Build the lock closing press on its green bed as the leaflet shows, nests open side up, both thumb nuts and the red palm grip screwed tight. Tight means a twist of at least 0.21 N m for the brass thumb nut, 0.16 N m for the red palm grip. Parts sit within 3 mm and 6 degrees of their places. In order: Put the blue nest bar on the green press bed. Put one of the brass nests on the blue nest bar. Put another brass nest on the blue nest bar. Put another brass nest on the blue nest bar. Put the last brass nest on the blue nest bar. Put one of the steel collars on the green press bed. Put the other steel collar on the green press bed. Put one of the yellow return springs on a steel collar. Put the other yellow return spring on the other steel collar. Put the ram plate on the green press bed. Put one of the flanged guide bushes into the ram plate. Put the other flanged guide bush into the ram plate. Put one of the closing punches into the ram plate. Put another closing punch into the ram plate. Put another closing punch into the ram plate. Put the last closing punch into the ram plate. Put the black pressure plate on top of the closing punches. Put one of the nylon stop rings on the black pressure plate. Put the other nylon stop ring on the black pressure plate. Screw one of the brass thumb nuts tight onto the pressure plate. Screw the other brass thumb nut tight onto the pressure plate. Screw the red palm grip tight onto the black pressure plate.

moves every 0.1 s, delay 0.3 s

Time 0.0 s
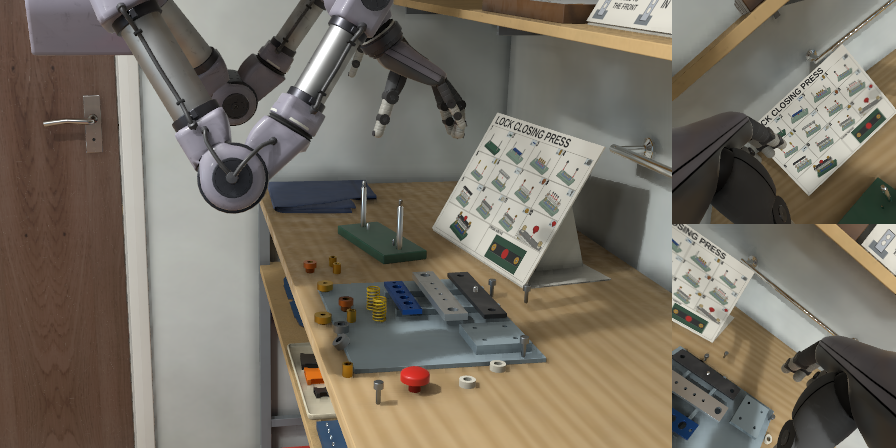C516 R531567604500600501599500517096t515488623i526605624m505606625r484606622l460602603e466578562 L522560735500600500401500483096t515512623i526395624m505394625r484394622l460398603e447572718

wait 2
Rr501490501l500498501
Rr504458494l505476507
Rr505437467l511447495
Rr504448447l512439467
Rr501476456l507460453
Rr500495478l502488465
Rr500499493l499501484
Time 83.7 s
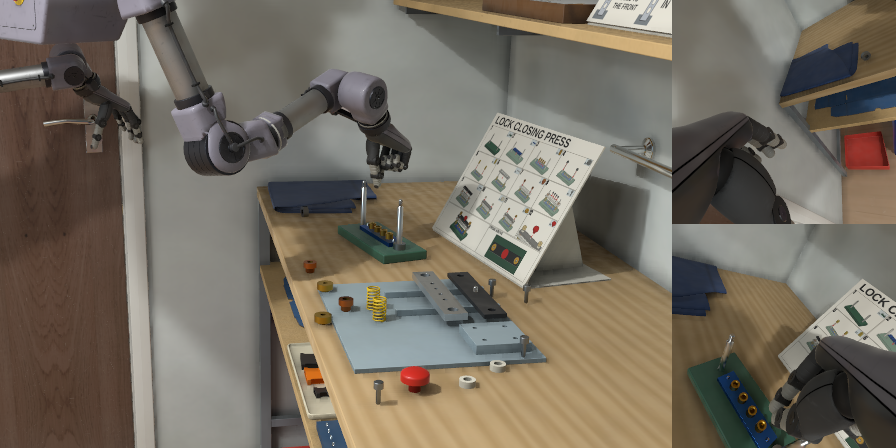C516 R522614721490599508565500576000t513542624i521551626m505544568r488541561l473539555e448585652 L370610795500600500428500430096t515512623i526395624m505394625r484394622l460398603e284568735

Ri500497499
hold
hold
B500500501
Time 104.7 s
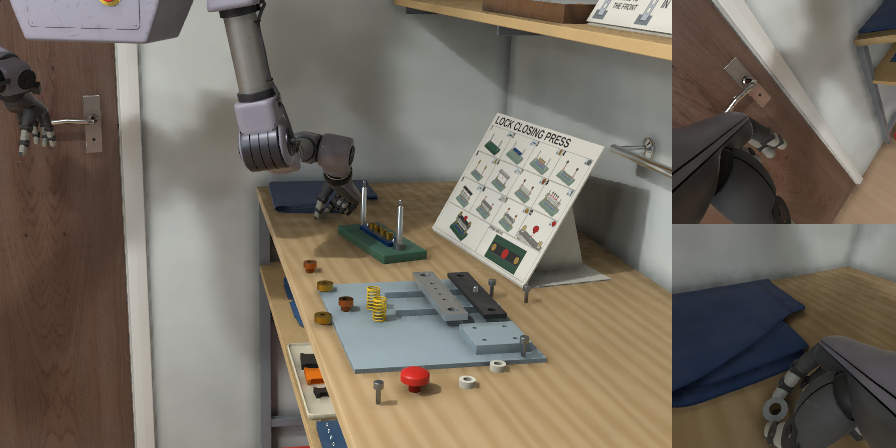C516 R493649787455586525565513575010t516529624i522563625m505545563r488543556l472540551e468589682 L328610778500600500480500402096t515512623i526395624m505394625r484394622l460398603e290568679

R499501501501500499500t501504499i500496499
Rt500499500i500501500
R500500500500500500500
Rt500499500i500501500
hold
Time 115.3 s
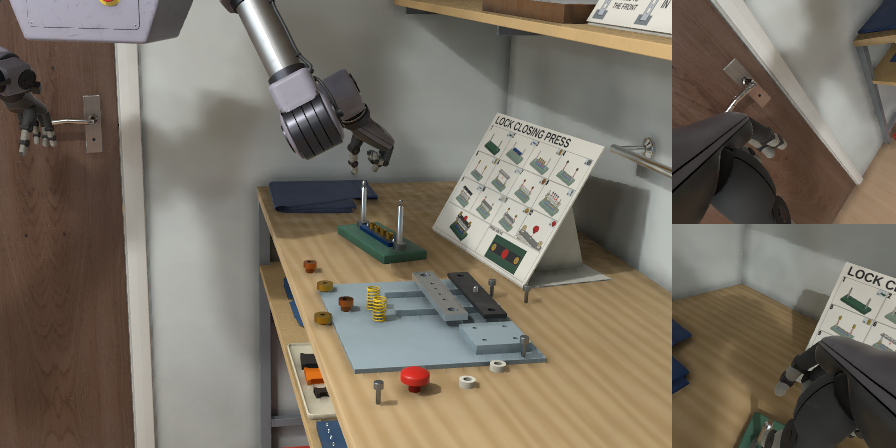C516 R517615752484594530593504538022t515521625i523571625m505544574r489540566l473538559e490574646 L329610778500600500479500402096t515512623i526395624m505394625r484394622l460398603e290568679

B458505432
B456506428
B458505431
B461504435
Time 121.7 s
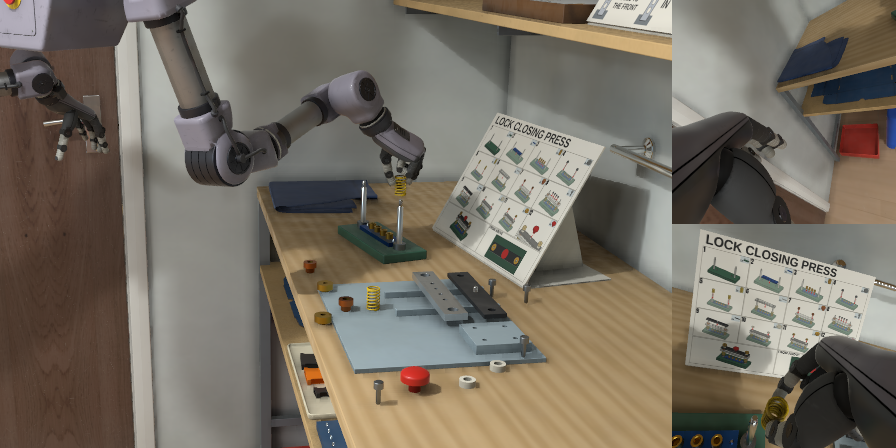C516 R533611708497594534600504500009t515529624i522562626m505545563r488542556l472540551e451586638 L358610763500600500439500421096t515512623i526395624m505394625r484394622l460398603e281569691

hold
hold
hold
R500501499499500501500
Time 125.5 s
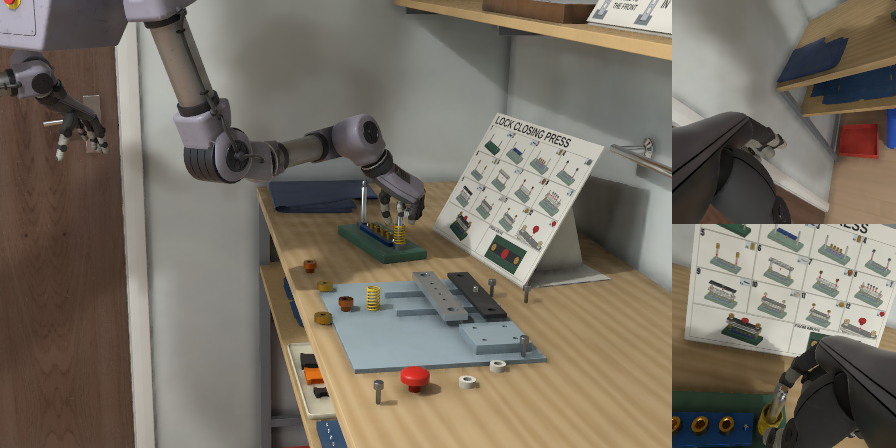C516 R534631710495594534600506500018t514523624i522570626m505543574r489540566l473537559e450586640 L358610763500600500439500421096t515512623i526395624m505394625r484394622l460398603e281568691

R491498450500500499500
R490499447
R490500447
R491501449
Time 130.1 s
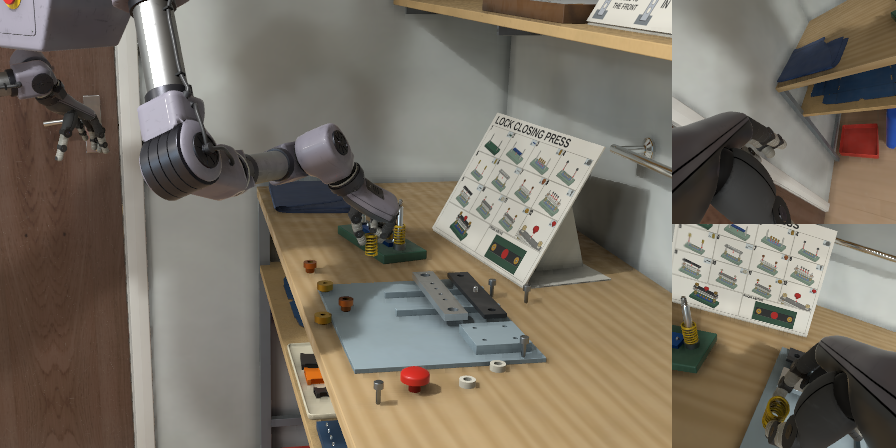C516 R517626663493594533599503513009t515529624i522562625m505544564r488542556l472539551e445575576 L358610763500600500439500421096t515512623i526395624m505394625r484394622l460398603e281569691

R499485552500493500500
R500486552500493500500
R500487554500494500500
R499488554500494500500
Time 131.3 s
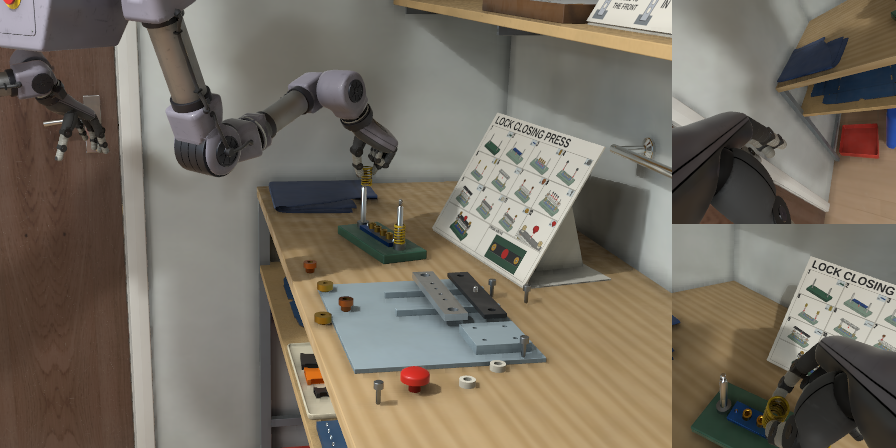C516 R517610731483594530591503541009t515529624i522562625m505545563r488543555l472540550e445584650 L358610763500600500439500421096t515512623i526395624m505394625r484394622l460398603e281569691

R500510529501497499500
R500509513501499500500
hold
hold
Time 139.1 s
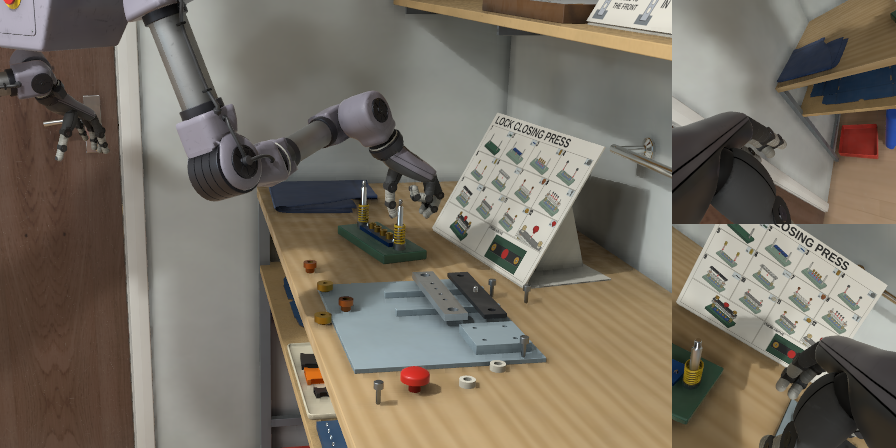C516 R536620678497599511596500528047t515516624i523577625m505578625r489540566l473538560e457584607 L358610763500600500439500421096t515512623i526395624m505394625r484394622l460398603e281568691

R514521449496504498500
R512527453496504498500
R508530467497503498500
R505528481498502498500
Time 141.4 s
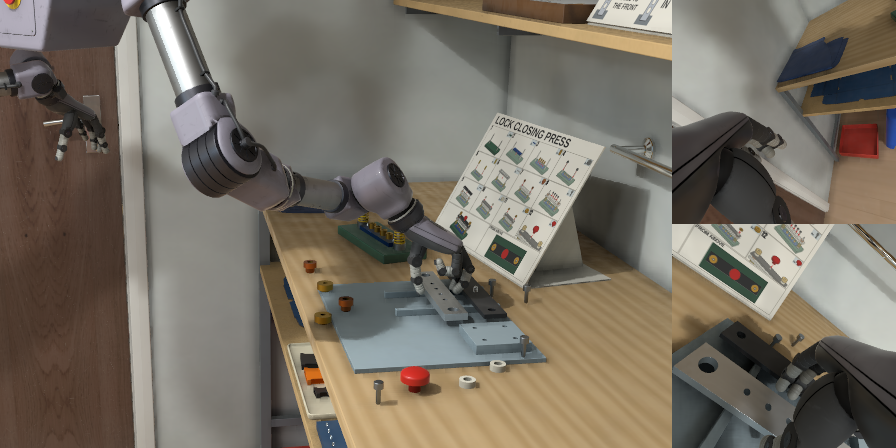C516 R546644641504600501598496517045t515516624i523576625m505577625r489540566l473538560e459576585 L358610763500600500439500421096t515512623i526395624m505394625r484394622l460398603e281568691

Rt500501500i500499500m500499500
Rt501513498i500494499m500494498r500500498l500500498
Rt502526493i499488497m500488496r500500497
Rt503535488i499482495m500483493l500500497
Rr500500497
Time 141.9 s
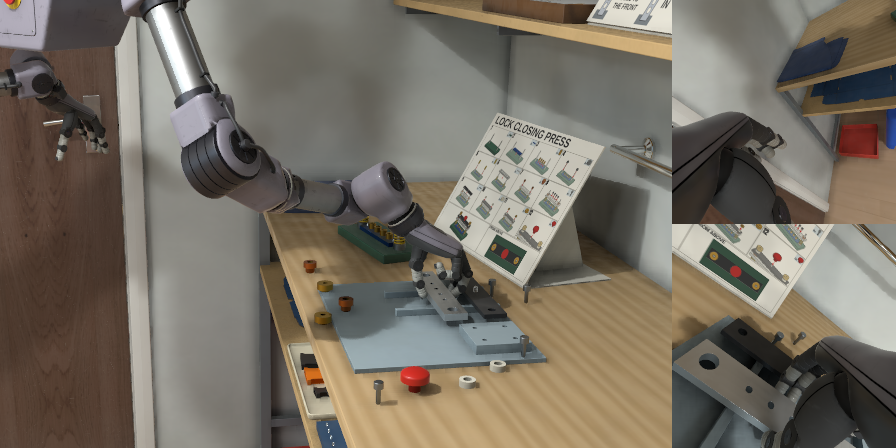C516 R546645641504600501598496517038t515520625i523572626m505572626r489540566l473538560e458577586 L358610763500600500439500421096t515512623i526395624m505394625r484394622l460398603e281568691

Rt504534488i498480495m500481493r500500497l500500498
R500498501l500500498
R499487505r500500497l500500498
R498475512500499500500t504535487l500500498
R495466525500498500500
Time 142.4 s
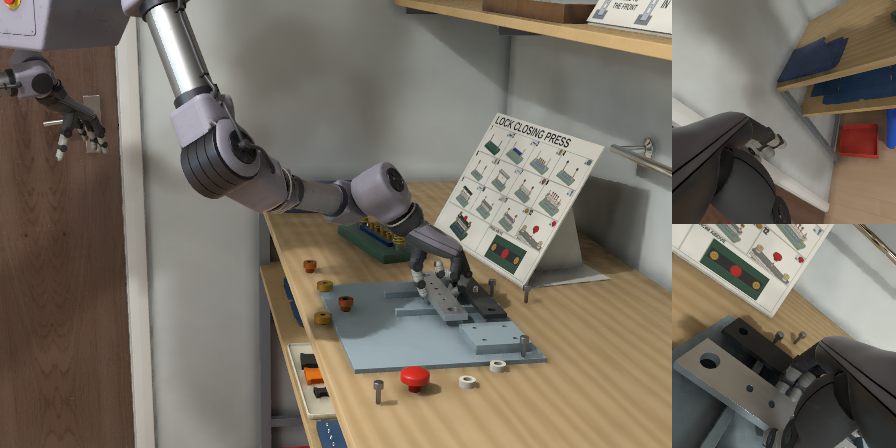C516 R546645641504600501598496517034t514523624i523571625m505572625r489540562l473538557e458577586 L358610763500600500439500421096t515512623i526395624m505394625r484394622l460398603e281568691

R492464536500497500500r500501497l500501498
R489466545500496500500
R489471548500496500500
R489474551500497500500r500501499l500501498
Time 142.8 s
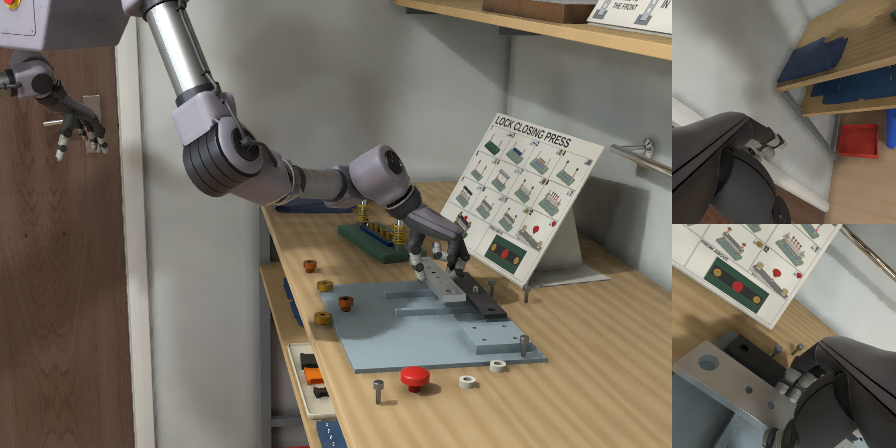C516 R545636646504600501598496518034t514522624i523571626m505571625r489540559l473538554e459576585 L358610763500600500439500421096t515512623i526395624m505394625r484394622l460398603e281568691

R488477551500497500500
R487478552500496500500
R487480552500496501500
R488482553500496501500
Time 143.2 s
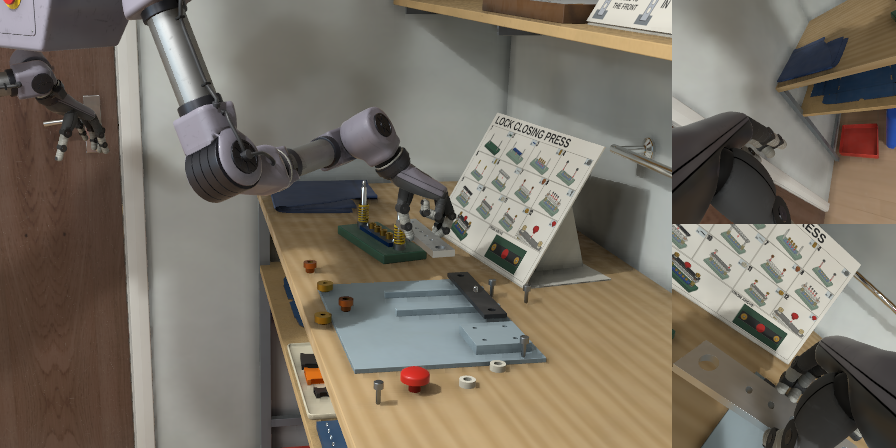C516 R540624666504600501597495523034t514522624i523571626m505571625r488541557l473539553e457582600 L358610763500600500439500421096t515512623i526395624m505394625r484394622l460398603e281569691

R488484553500496500500
R487486554500496500500
R486488554500496500500
R487491553501496500500
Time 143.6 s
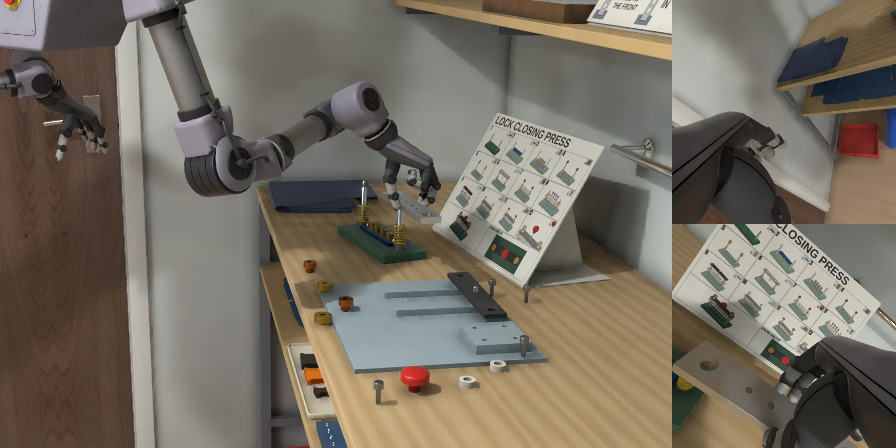C516 R535615688504600501596496528034t514522624i523571626m505571625r488542556l472539551e453587625 L358610763500600500439500421096t515512623i526395624m505394625r484394622l460398603e281569691

R487495553501496500500
R487500554500496500500
R487506551500496500500
R490514539
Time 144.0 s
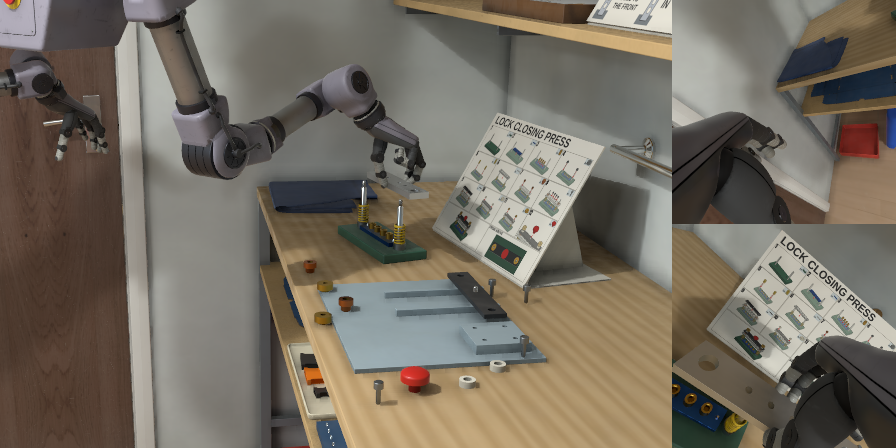C516 R530610711504600501594496534034t514522624i523571626m505571625r488542556l472539551e448584647 L358610763500600500439500421096t515512623i526395624m505394625r484394622l460398603e281569691

R494519524501498499500
R498514509
R499506502
hold
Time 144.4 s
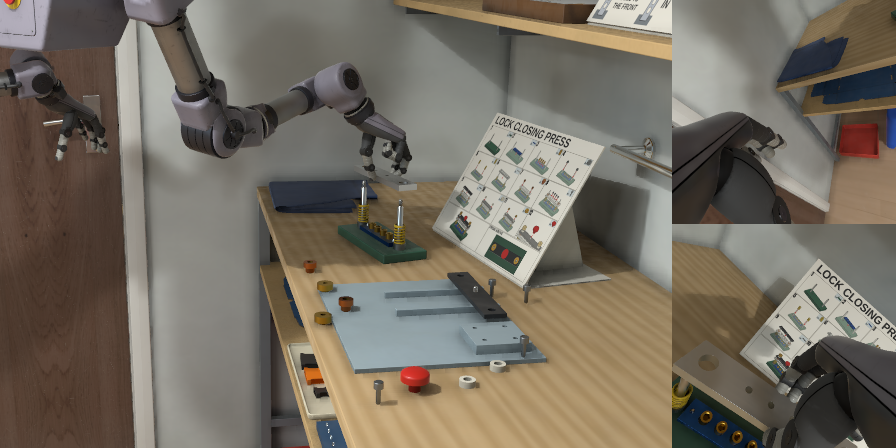C516 R525613732503600501592497539034t514522624i523571626m505571625r488542556l472539551e445578663 L358610763500600500439500421096t515512623i526395624m505394625r484394622l460398603e281569691

hold
R501499500t506535487m500483494r500501499l500501499
hold
R501500500500501500500
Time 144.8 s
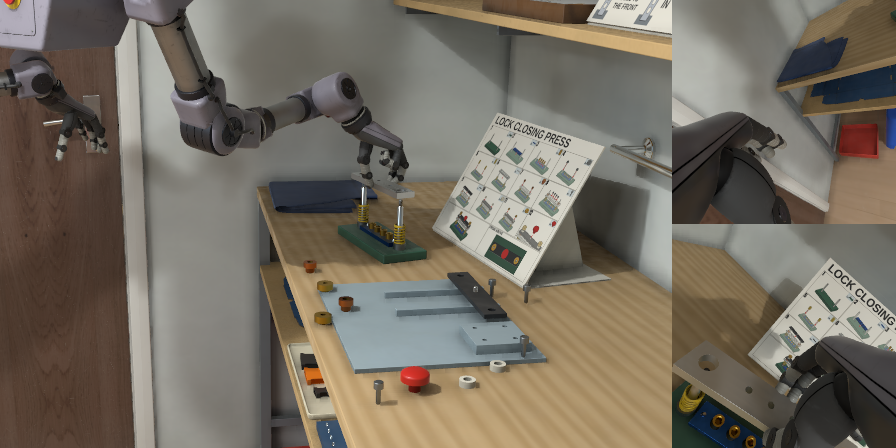C516 R524617734504600502592495540034t514522624i523571626m505571625r488542556l472539551e445577664 L358610763500600500439500421096t515512623i526395624m505394625r484394622l460398603e281568691

R501501499501502501500
R501503500
R501506500
R500509500
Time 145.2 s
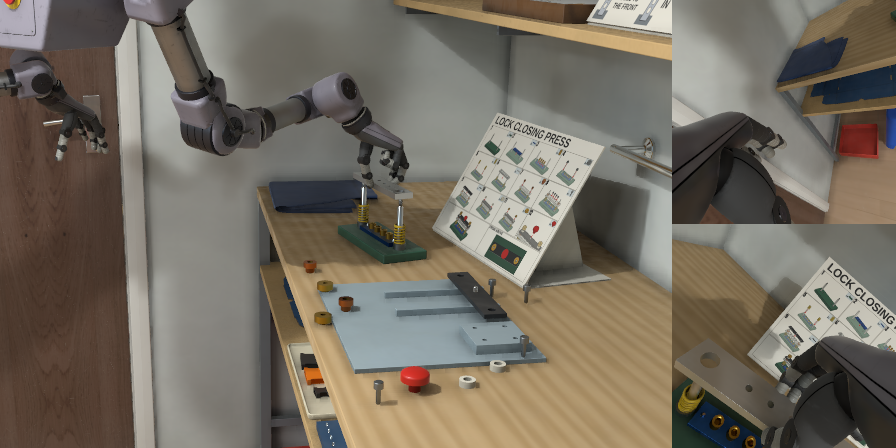C516 R525617734504600502592496539034t516522624i523571626m505571625r488543555l472540550e445577664 L358610763500600500439500421096t515512623i526395624m505394625r484394622l460398603e281568691

R499512500
R500517500t503535487i498481494
R500525500
R500524499
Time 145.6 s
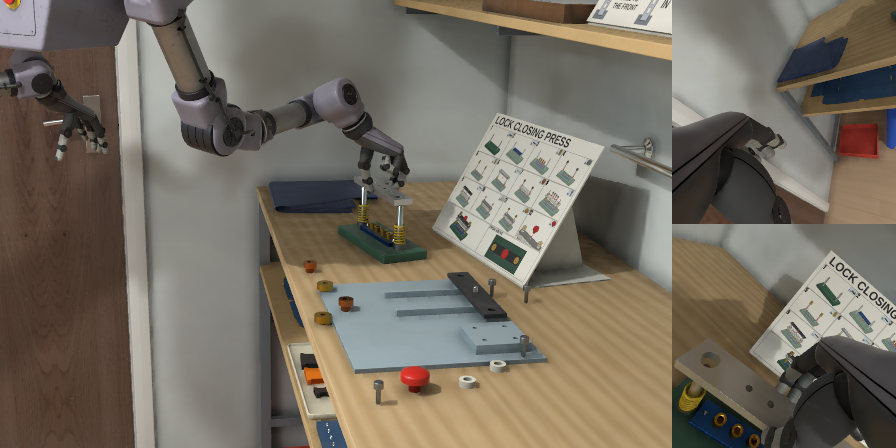C516 R525620734503600503592496538034t516522624i523571626m505571625r488543555l472540550e445578664 L358610763500600500439500421096t515512623i526395624m505394625r484394622l460398603e281568691

R500516500
R500505501
hold
R500500500
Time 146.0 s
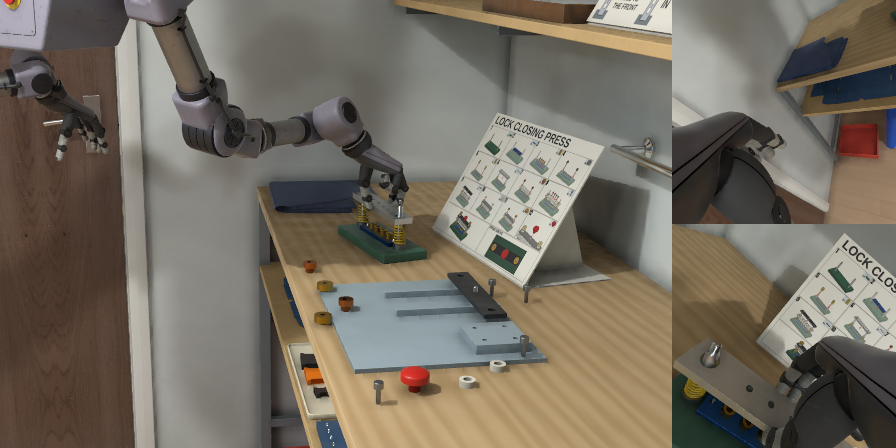C516 R524630734503600503592496538034t515522624i523571626m505571625r488543555l472540550e446578663 L358610763500600500439500421096t515512623i526395624m505394625r484394622l460398603e281568691

hold
hold
R500499500499499500500
R500500499499498499500
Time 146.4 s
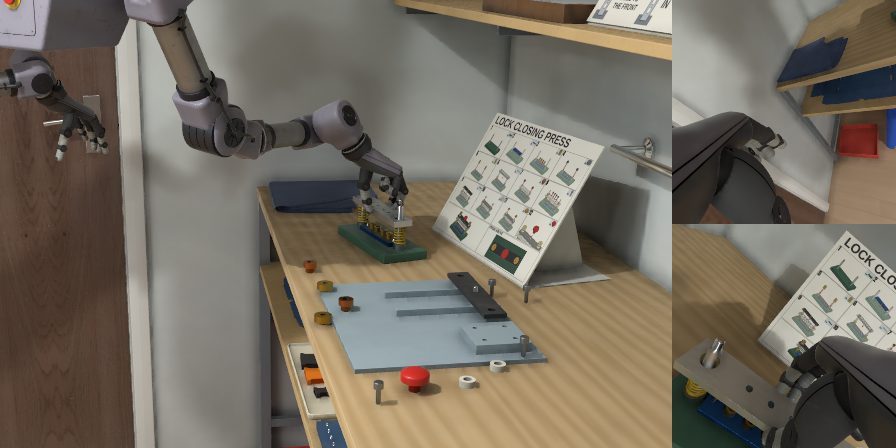C516 R525631734503600503592496538034t515522624i523571626m505571625r488543555l472540550e446578663 L358610763500600500439500421096t515512623i526395624m505394625r484394622l460398603e281568691

hold
R500501500t502527492i499485496m500487496
Rt501509498i500495499m500495499
R500501500t500499500i500501500m500501500
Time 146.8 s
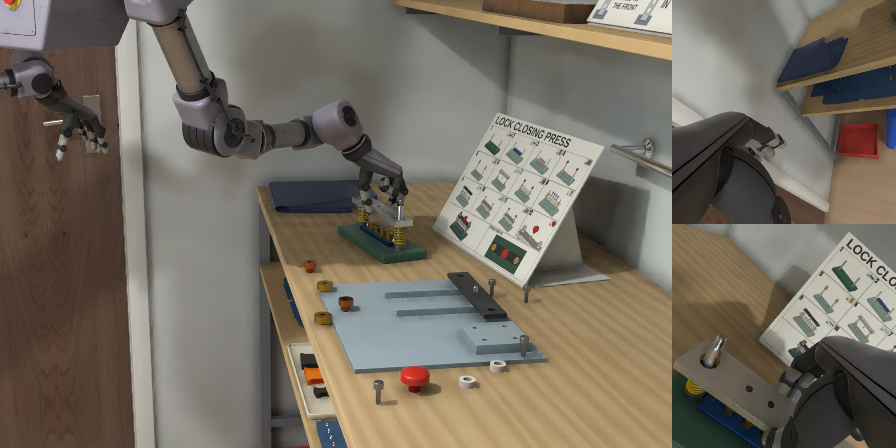C516 R525631734504600502592496539034t515522624i523571626m505571625r488543555l472540550e446578663 L358610763500600500439500421096t515512623i526395624m505394625r484394622l460398603e281568691

R500501500
Ri500501500m500501500
Rt501500500i500501500m500501500
Rt500498500i500503500m500503500
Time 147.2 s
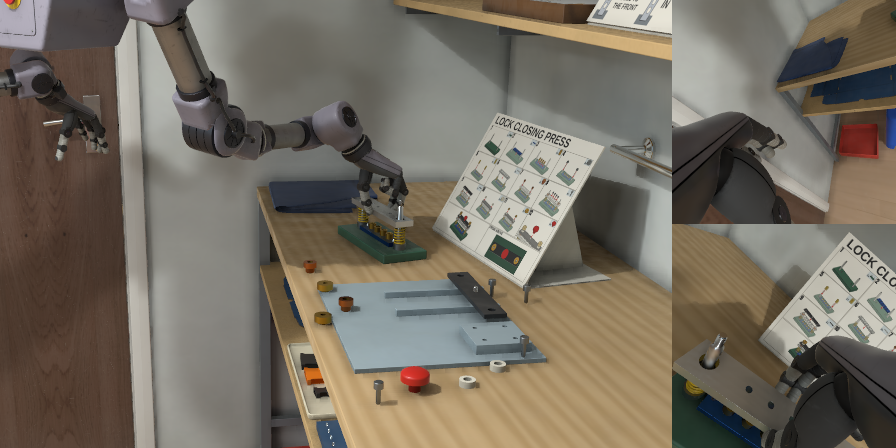C516 R525631734504600502592495540037t515520624i523572626m505572626r488543555l472540550e446578663 L358610763500600500439500421096t515512623i526395624m505394625r484394622l460398603e281568691

Rt500494500i501506500m500507500r500499503l500499503
Ri500505500m500505500r500497506l500499504
Rt500498500i500502500m500502500r500498508l500499505
Rr500498506l500499505
Rr500500505l500499504
Rt500501500l500499504
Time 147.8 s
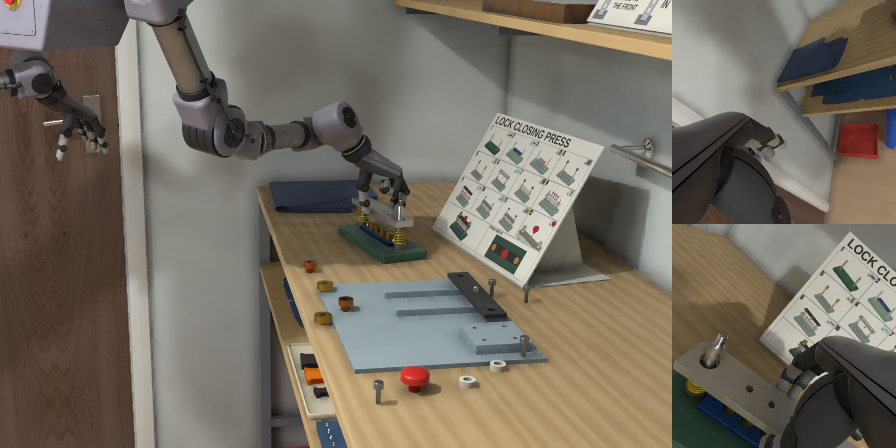C516 R525632734504600502592496540048t515515625i523578626m505578626r488542558l472539553e446578663 L358610763500600500439500421096t515512623i526395624m505394625r484394622l460398603e281568691

Rr500500502
hold
R500498500t500499500i500501500m500501500
R500488499
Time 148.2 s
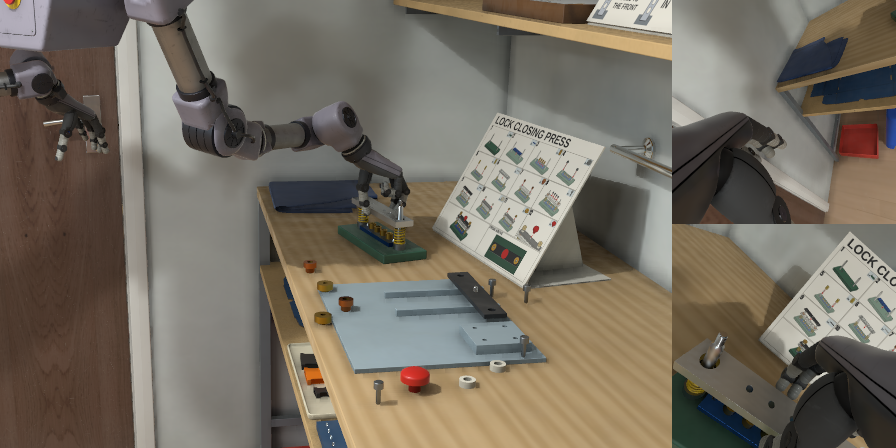C516 R525632734504600502592496540047t515516625i523578626m505578626r489540565l473538559e446578663 L358610763500600500439500421096t515512623i526395624m505394625r484394622l460398603e281568691

R497479497499499500500t500502500i500497500m500497500
R486482483499495500500t500505500i499494500m500494500
R475492468500492501500
R468503458500490501500t500505500i500496500m500496500
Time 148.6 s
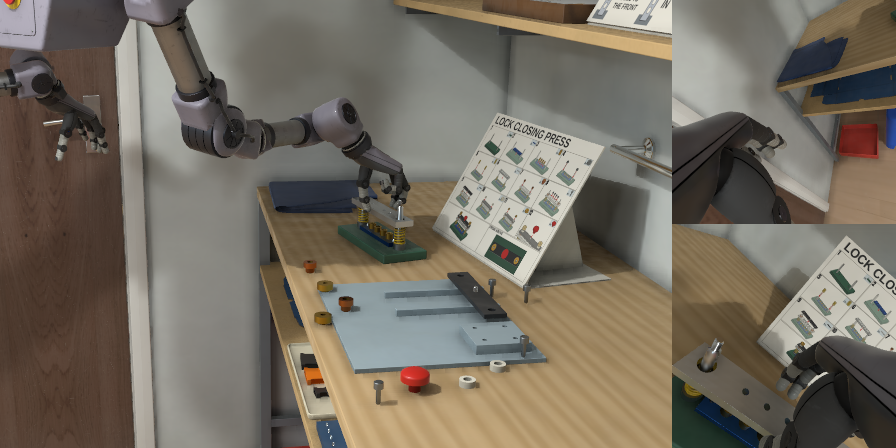C516 R525628734504600502592495540048t515515625i523578626m505579626r489540566l473538560e446578663 L358610763500600500439500421096t515512623i526395624m505394625r484394622l460398603e281568691

R468507458500489500500t500504499i500497499m500497499
R468510459500489500500t501512498i499493499m500493498r500500498l500500498
R468513459500489501500t500499500i500499500m500499500r500501500l500499500
R469515459500490501500t500498500i500502500r500500501
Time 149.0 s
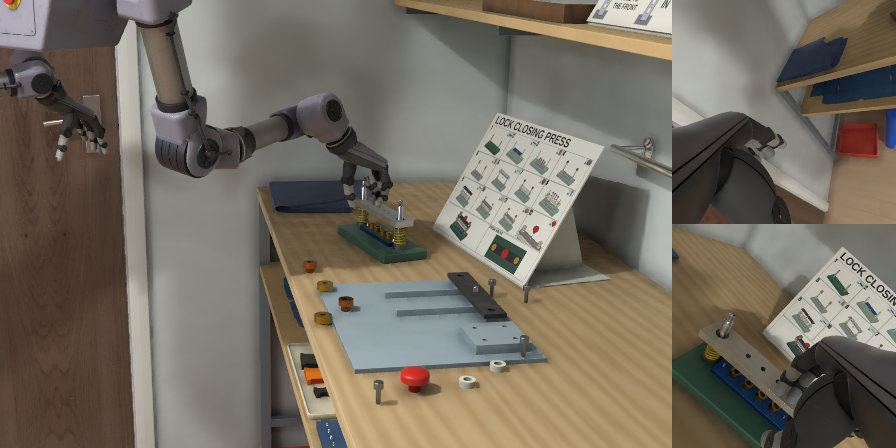C516 R514626721504600502586496550036t515521625i523572626m505572626r489540566l473538560e436585652 L358610763500600500439500421096t515512623i526395624m505394625r484394622l460398603e281568691

R470515459500490501500m500503501r500500501l500500501
R470517461500490501500
R472519463500490500500
R478520471500492500500
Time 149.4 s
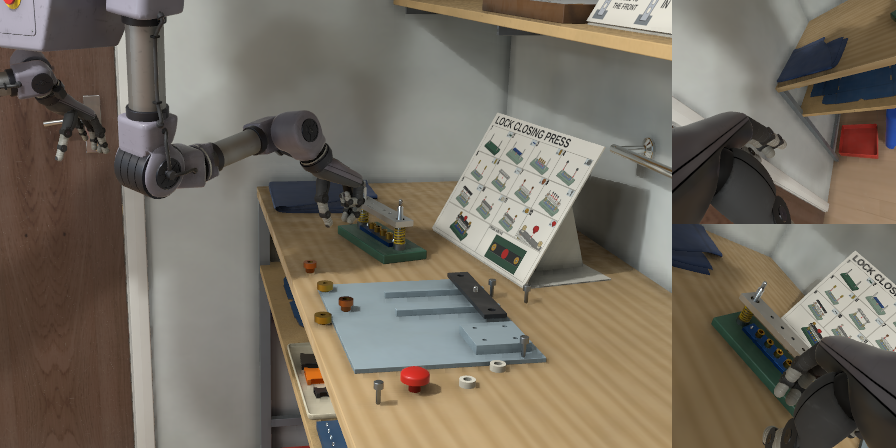C516 R500631703504600503577495563032t515523624i523570625m505570625r489540566l473537559e422590634 L358610763500600500439500421096t515512623i526395624m505394625r484394622l460398603e281568691

R485518480500495500500t500500501
R492511490
hold
hold
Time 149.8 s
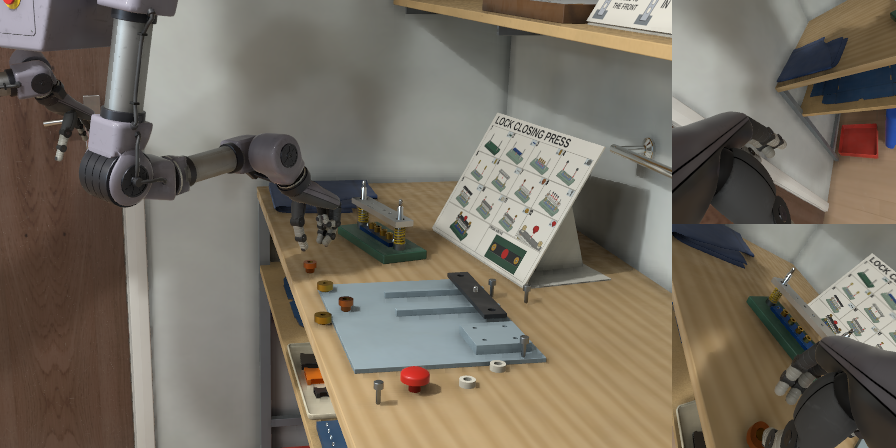C516 R489639690503600503569495573034t515522624i523572625m505571626r489540566l473538559e412589617 L358610763500600500439500421096t515512623i526395624m505394625r484394622l460398603e281568691

hold
R501505501499500501500
R501510501
R501512500
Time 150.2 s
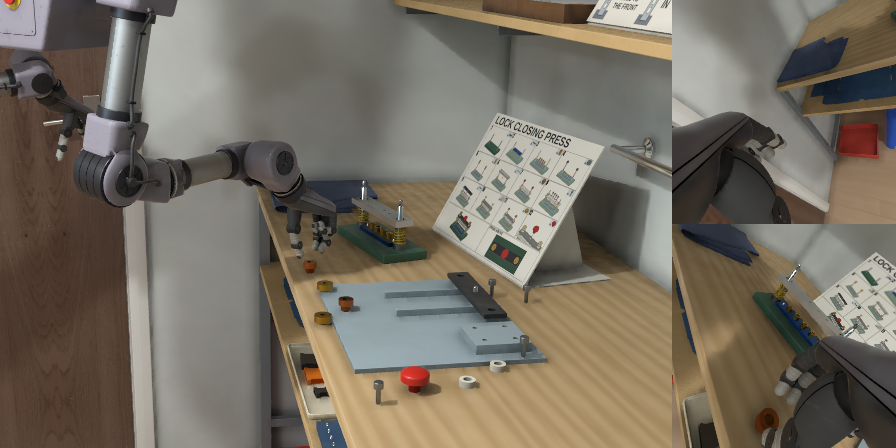C516 R488641688503600503568495573034t515522625i523572625m505571626r489540566l473538559e411589614 L358610763500600500439500421096t515512623i526395624m505394625r484394622l460398603e281568691

R500511500t500503500i500499501m500498500
R500509500t500506500i500496501m500495500
R500506500t500506500i500495500m500494500
R500503500t500506500i499493500m500494500
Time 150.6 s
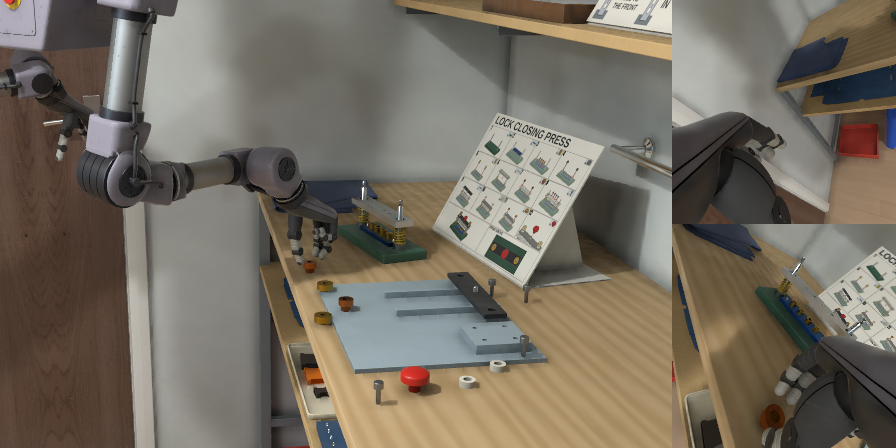C516 R488645688502600502568497573034t515522625i523572625m505571626r489540566l473538559e412589614 L358610763500600500439500421096t515512623i526395624m505394625r484394622l460398603e281568691

R500501500500499500500t500506500i499493500m500494500
Rt500501500i499494500m500494500
Rt500503499i500498499m500498499
Rt501513496i500494498m500495497r500500499l500500499
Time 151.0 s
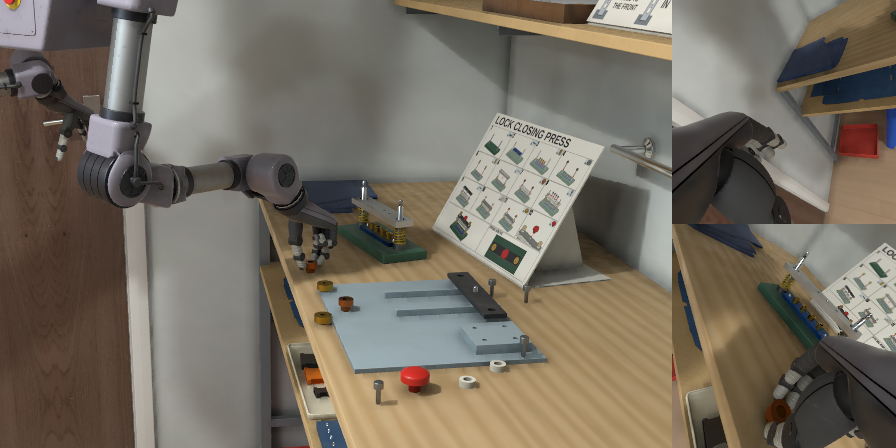C516 R488647688502600503568496573022t515528625i522566626m505565626r489540566l473538559e412589614 L358610763500600500439500421096t515512623i526395624m505394625r484394622l460398603e281568691

Rt502524492i499491497m500492496r500500497l500500497
Rt503528490i499487496m500488495
Rr500500497
R500498501i499486495m500487494r500500497l500500498
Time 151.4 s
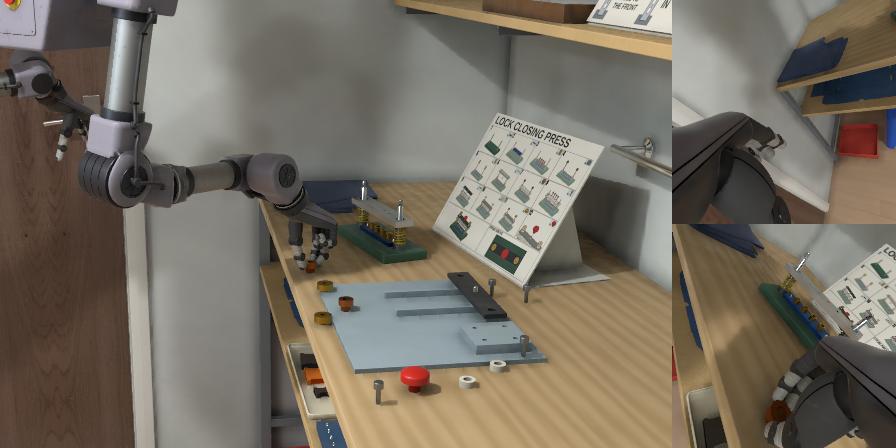C516 R488647688502600503567497574019t515529625i522564626m505563625r489540566l473538559e412589614 L358610763500600500439500421096t515512623i526395624m505394625r484394622l460398603e281568691

R503489507500499500500l500500498
R506479516500498500500r500500497l500500498
R511472528500496500500r500501497l500500498
R515469537500494500500
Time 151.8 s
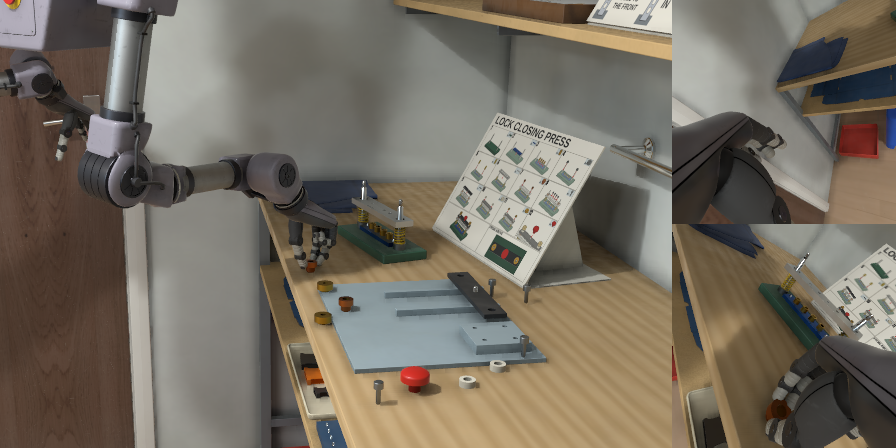C516 R488646688502600502567497574017t515531624i522563626m505563625r489540562l473538556e412589614 L358610763500600500439500421096t515512623i526395624m505394625r484394622l460398603e281568691

R518467543500492500500m500488495r500501497l500501498
R518468544500492500500
R517471544500493500500
R518472545500493500500r500501499l500501499
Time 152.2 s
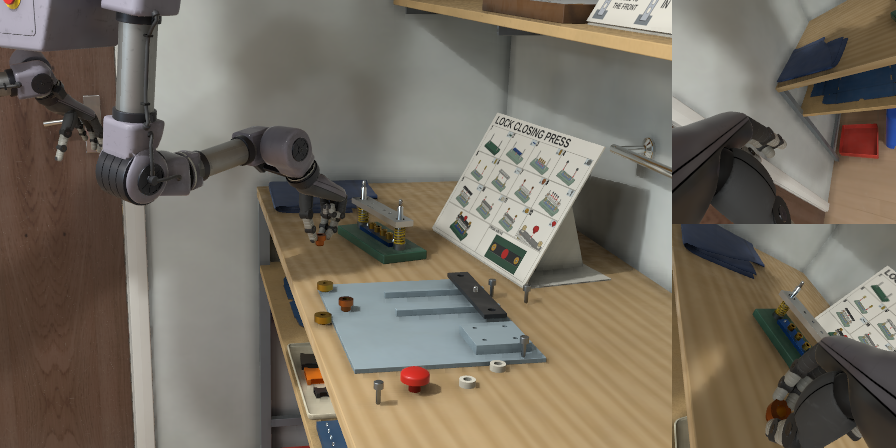C516 R493634701502600503562496578017t515531624i522563625m505563625r488541558l473538554e417590624 L358610763500600500439500421096t515512623i526395624m505394625r484394622l460398603e281568691

R519473546501492500500
R518475546501492500500
R518477546500492500500r500501500l500501499
R518479548500492500500
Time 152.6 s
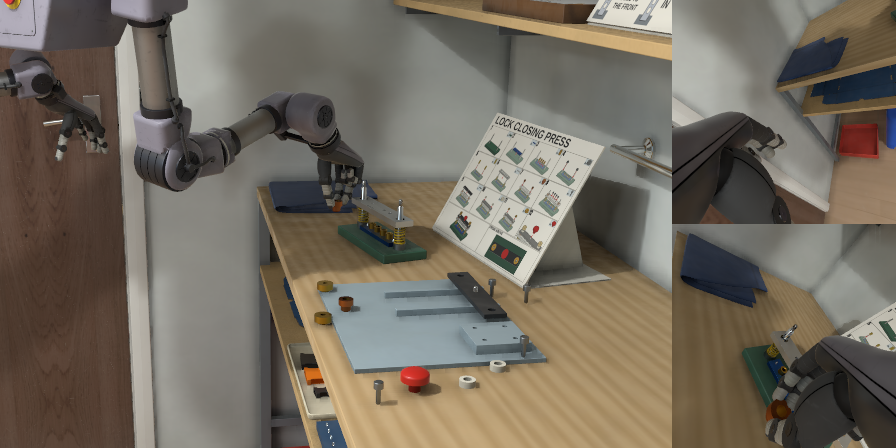C516 R501622720502600503553496585017t515531624i522563625m505563625r488542556l473539552e429588641 L358610763500600500439500421096t515512623i526395624m505394625r484394622l460398603e281569691

R520483548500492500500
R519489546501492500500
R515501536501494500500
R510511525501496499500
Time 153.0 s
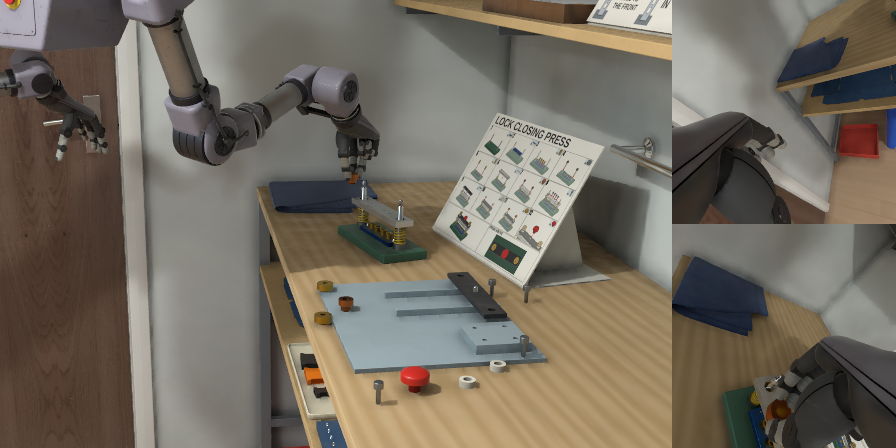C516 R509613738501600503543497590017t515531624i522563625m505563625r488543556l472540551e442581659 L358610763500600500439500421096t515512623i526395624m505394625r484394622l460398603e281569691

R504512512
hold
hold
hold
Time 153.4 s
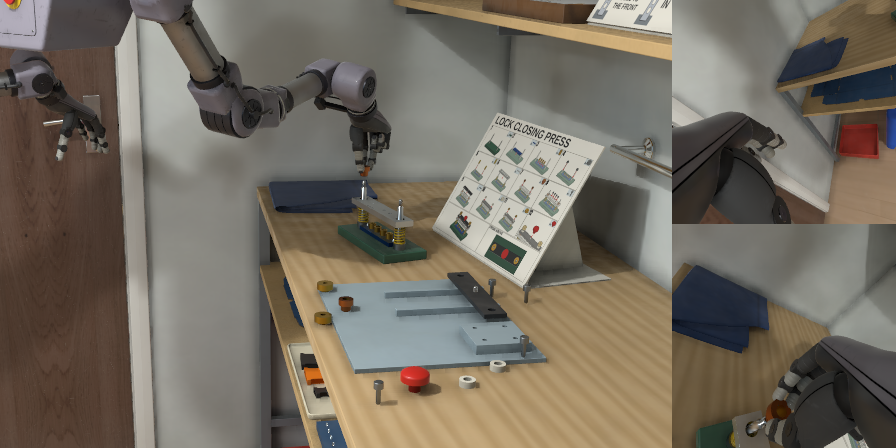C516 R515613754501600503535497594017t515531624i522563625m505563625r488543556l472540551e453571671 L358610763500600500439500421096t515512623i526395624m505394625r484394622l460398603e281569691

hold
hold
hold
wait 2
R500502499500500501500
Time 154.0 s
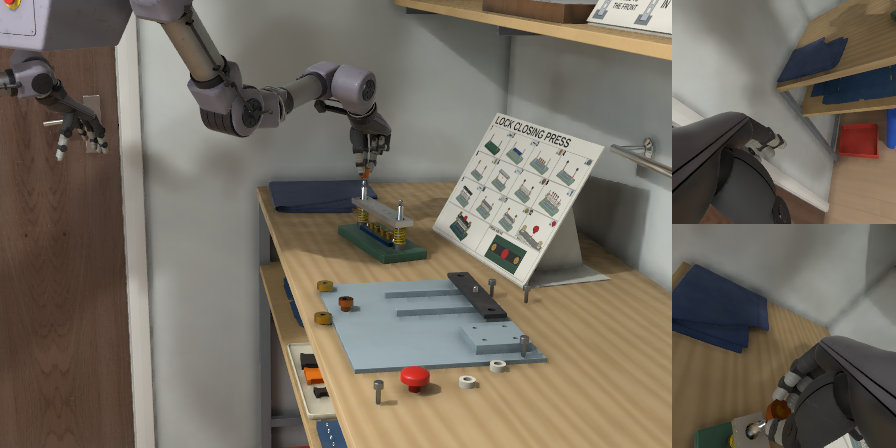C516 R516614755502600504535496594017t515531624i522563625m505563625r488543556l472540551e453570671 L358610763500600500439500421096t515512623i526395624m505394625r484394622l460398603e281568691

R500504498
R500507499
R500509500
R500511500
R500513500
R500515500
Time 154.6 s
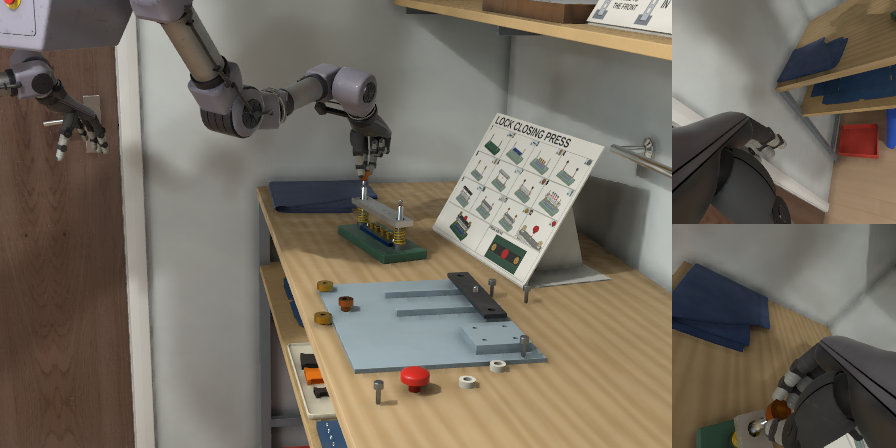C516 R515616754501600504535496594017t515531624i522563625m505563625r488543556l472540551e453571671 L358610763500600500439500421096t515512623i526395624m505394625r484394622l460398603e281568691

R500516500
R500516500500500500500
R500515500
R500511500
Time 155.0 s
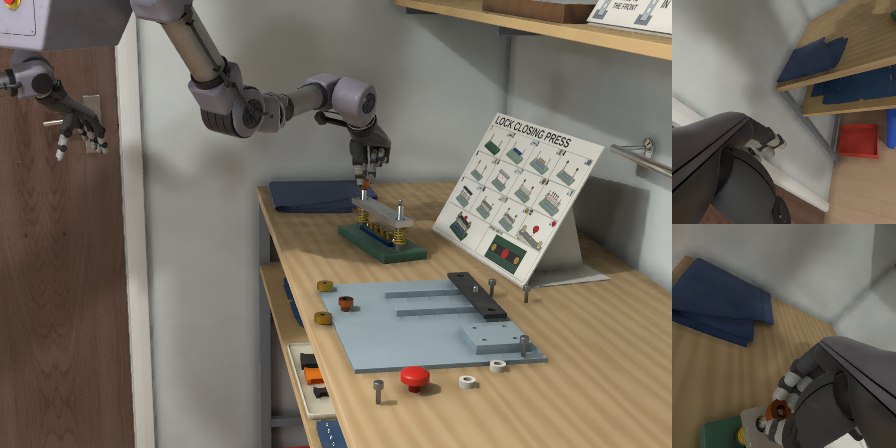C516 R515621754500600504535496594017t515531624i522563625m505563625r488543556l472540551e453571670 L358610763500600500439500421096t515512623i526395624m505394625r484394622l460398603e281568691

R500507500t501520494i499490497m500491497
R500504500t500507498i500497499m500497499
Rt500499500i500501500m500501500
hold
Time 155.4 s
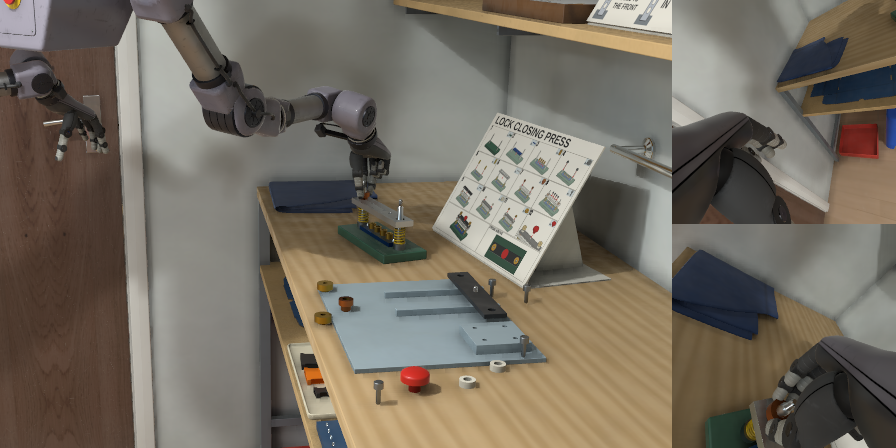C516 R515628754500600504535496594017t515531624i522563625m505563625r488543556l472540551e454570671 L358610763500600500439500421096t515512623i526395624m505394625r484394622l460398603e281568691

Rt500499500i500501500
Rm500501500
Rt500497500i500503500m500503500
Rt500493500i501506500m500507500r500499503l500499502
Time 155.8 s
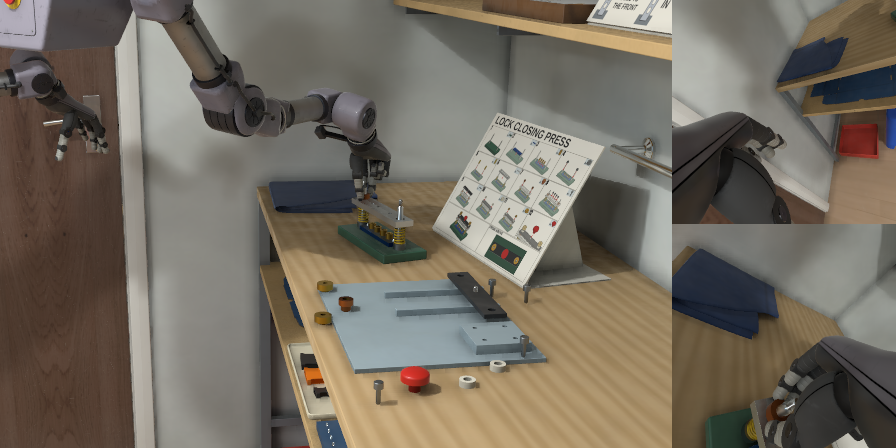C516 R516628754500600504535496594020t515529624i522565626m505564625r488543556l472540551e454570671 L358610763500600500439500421096t515512623i526395624m505394625r484394622l460398603e281568691

Rt500492500m500505500r500499505l501498505
Ri500503500r500499505l501497506
Rt499494500r500499505l500499505
Rr500499505l500500504
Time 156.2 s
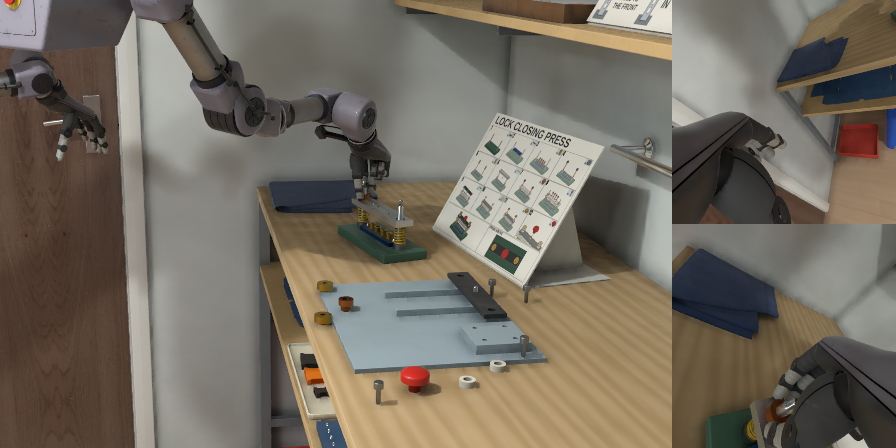C516 R516628754501600504535496594025t515527624i522568626m505567625r488543557l472540551e454570671 L358610763500600500439500421096t515512623i526395624m505394625r484394622l460398603e281568691

Rr500498504
hold
Rt499498501
Rt499499501
